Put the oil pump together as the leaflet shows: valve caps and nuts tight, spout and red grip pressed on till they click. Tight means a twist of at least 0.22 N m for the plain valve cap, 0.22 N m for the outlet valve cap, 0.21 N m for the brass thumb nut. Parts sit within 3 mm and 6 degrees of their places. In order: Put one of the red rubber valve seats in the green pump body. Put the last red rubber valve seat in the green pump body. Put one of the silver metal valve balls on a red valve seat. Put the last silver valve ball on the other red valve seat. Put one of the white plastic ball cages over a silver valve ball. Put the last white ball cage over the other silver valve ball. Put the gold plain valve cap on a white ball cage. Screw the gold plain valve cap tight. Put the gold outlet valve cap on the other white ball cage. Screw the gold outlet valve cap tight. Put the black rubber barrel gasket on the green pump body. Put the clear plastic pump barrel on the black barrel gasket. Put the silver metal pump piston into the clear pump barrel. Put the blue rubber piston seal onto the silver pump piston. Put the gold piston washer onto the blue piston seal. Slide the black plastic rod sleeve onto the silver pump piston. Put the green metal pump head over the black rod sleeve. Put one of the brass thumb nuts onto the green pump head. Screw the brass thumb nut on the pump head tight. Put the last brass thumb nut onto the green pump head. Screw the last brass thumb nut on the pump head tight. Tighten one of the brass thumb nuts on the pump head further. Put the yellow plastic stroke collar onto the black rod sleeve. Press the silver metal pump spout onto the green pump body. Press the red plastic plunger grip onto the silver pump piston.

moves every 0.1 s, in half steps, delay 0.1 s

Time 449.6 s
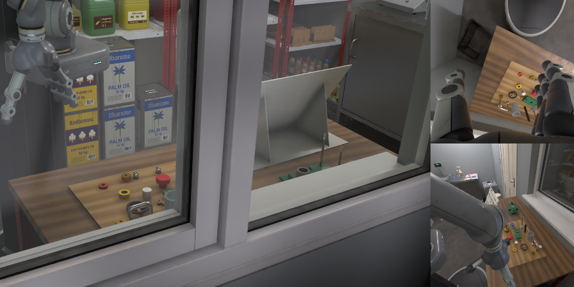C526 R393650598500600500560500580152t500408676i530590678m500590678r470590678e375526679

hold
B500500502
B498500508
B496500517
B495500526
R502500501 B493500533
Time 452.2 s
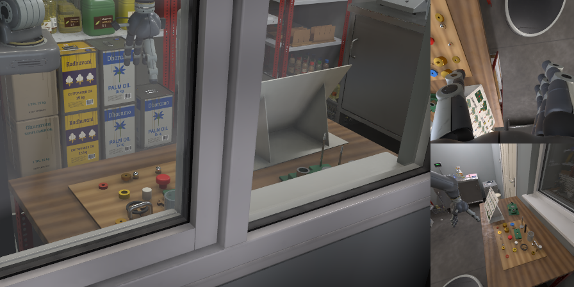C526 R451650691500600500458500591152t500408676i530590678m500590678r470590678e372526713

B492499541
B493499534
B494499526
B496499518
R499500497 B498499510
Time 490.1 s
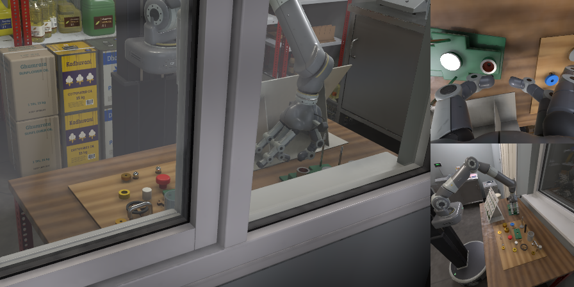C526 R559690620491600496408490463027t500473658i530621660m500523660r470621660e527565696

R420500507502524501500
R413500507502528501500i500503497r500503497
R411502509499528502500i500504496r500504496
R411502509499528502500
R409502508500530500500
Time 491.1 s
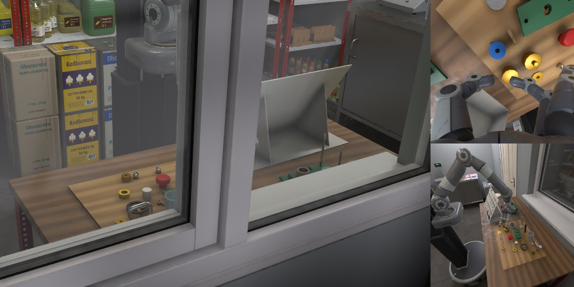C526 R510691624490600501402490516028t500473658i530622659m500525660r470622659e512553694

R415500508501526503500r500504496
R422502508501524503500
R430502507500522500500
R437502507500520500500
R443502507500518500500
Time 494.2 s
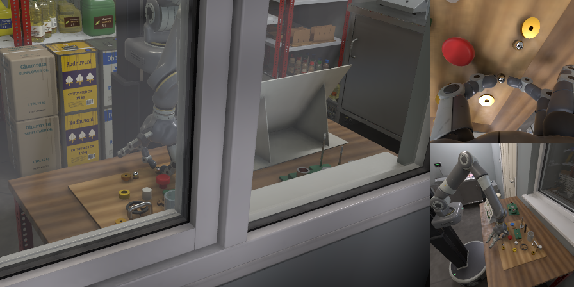C526 R467707628492600506420490559016t500479659i530621660m500518660r470621660e498559678

Rt500504499m500495500
Rt500504499m500495500
Rt500504500m500498500
Rt500500499m500498498
Rt500501498i500500499m500495497r500500499
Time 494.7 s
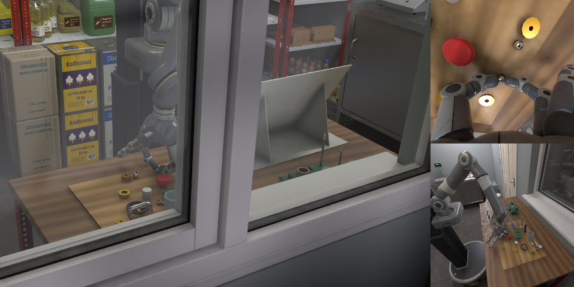C526 R467706628492600506420490559009t500482659i530621661m500514661r470621661e498559678

Ri500496503r500496503
Rt500503498i500495504m500494497r500495504
R500492500i500496503m500495498r500496503
R500484500i500498501r500498501
R500478500
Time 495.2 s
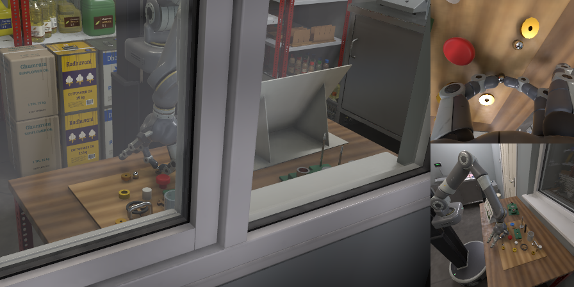C526 R467705628492600506420490559008t500481657i530611668m500513660r470611668e498559678

R502476501i500501499r500501499
R513470498500498500500
R527462494500494500500
R545462490500486500500
R561466486500482500500
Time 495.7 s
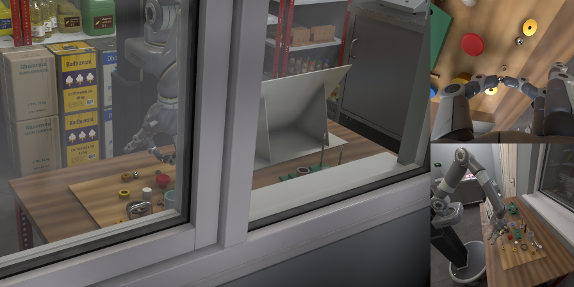C526 R471697627492600505418490556008t500481658i530606671m500513660r470606671e500554683

R570472487502480501500
R574474486502478501500
R582478487500476500500
R589480485500474500500
R590480488500474500500
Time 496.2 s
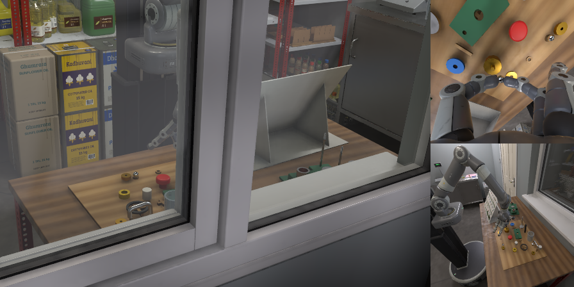C526 R495689623490599504407490535008t500481658i530606671m500513660r470606671e508552692

R588482489500474500500
R589480491500472500500
R592480494500472500500
R598480496501472498500
R600478497501470498500
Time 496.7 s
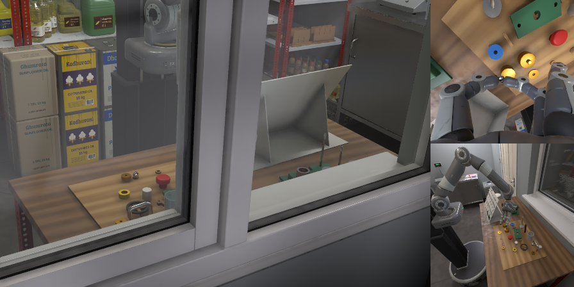C526 R517684621489599501401489512008t500481658i530606671m500513660r470606671e514553696

R600478497500470500500
R595480498500472500500
R592482501500474500500
R592480503499474497500
R591480505499472497500
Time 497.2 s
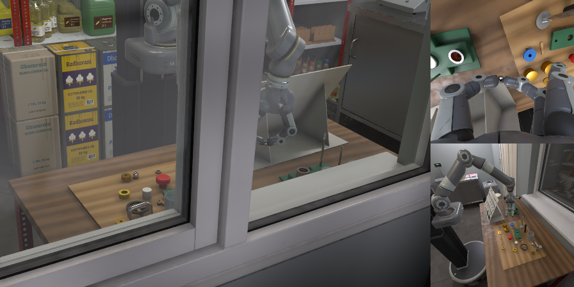C526 R547678621490599498402490482008t500481658i530606671m500513660r470606671e522556700

R592480509500472500500
R590480508500474500500
R584482508501476498500
R569484508501478498500
R559488507500482500500
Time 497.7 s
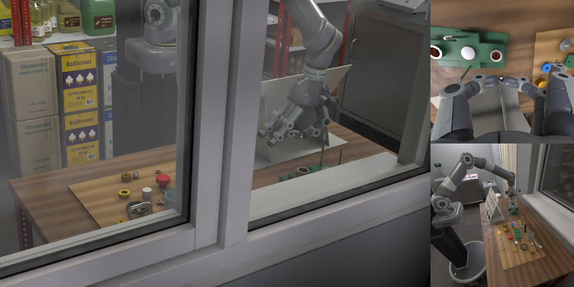C526 R570673624491599496409490459008t500481658i530606671m500513660r470606671e528561702

R554490507500484500500
R554492509501484498500
R553500511500484500500
R559508513498482499500
R572516517501478498500
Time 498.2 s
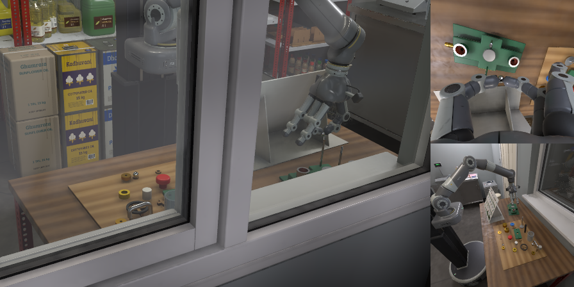C526 R585672627491599494417489445008t500481658i530606671m500513660r470606671e533567702

R580520518501476498500
R577524517500476500500
R570528517500480500500
R558538515499484497500
R546548513499486497500
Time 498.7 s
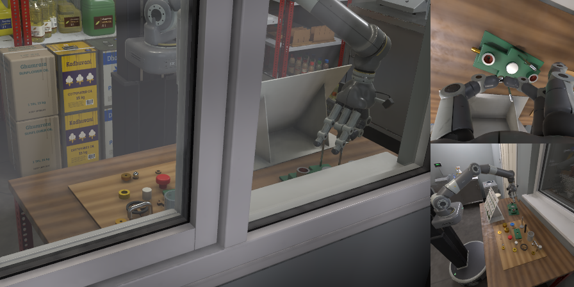C526 R605679632492599493430490429008t500481658i530606671m500513660r470606671e541582701

R533554509501490498500
R522552505501494498500
R510542501
R504528501498498499500
R502514501
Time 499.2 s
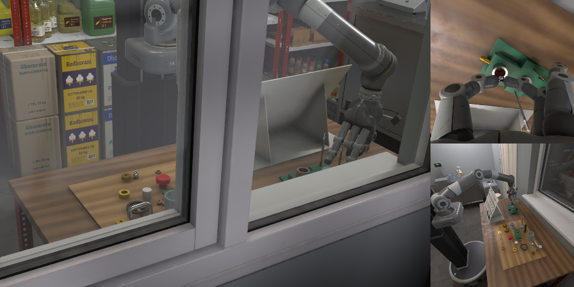C526 R611692633493599493434490425008t500481658i530606671m500513660r470606671e544592699

hold
hold
R498498499
R498500499
R498508499
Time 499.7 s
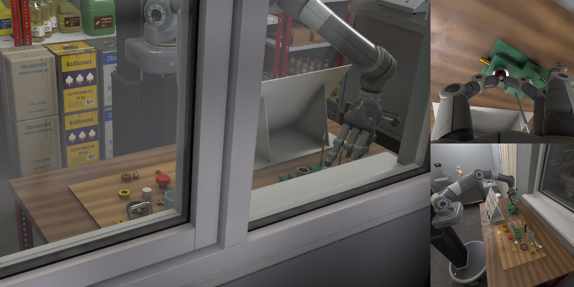C526 R611692633493599492435490425008t500481658i530606671m500513660r470606671e544592700

R498516499
R498516499
R498510499
hold
R499502502
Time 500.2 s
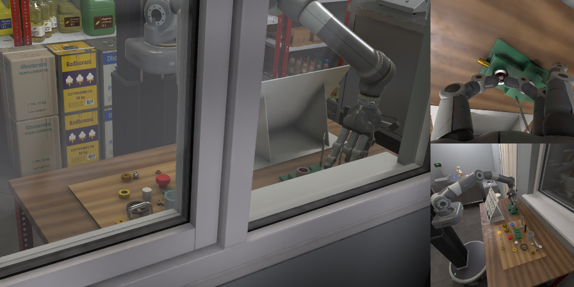C526 R610696633493599492435490425008t500481658i530606671m500513660r470606671e545593699

R500502500
hold
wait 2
Rt500502499i500502499m500498499r500502499
Rt500499500i500501500m500499500r500501500
Rt500498500m500502500
